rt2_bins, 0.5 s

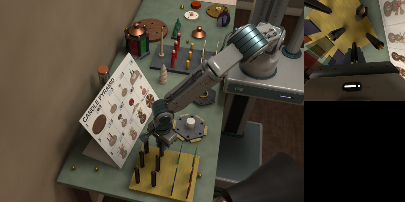R 498 -339 91, 0 0 -100, -51 -86 0, 16. Base. Camera 1154 -212 1145, -63 -16 -76, -24 97 0

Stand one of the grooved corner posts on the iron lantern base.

0 121 127 152 128 128 128 255 128 128 128
